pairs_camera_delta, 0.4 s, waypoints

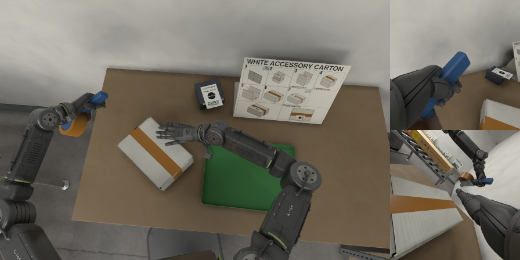R -67 39 938, -29 21 93, -94 -21 -25, 24, tips 47 87 62, 23 122 80, 4 126 89, -15 121 82, -33 104 70. L -342 -86 885, 63 24 73, -6 96 -26, 0, tips 29 -57 83, 18 -40 97, 4 -25 69, -8 -22 70, -18 -29 72. Base. Camera 1066, 0 -32 -95

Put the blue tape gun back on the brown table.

R: position x=+0 y=+0 z=+0 grip=-1 thumb thumb_x=+0 thumb_y=+0 thumb_z=+0 index index_x=+0 index_y=+0 index_z=+0 middle middle_x=+0 middle_y=+3 middle_z=-4 ring ring_x=+0 ring_y=+0 ring_z=+0 little little_x=+0 little_y=+0 little_z=+1 | L: position x=+39 y=+168 z=+34 rotation rx=-0.9 ry=-8.9 rz=+13.0 thumb thumb_x=+0 thumb_y=-21 thumb_z=-30 index index_x=-2 index_y=+7 index_z=-4 middle middle_x=+0 middle_y=-1 middle_z=-6 ring ring_x=+0 ring_y=+0 ring_z=-7 little little_x=+4 little_y=+5 little_z=-8 | base forward=+0 left=+0 turn_left=+0.0
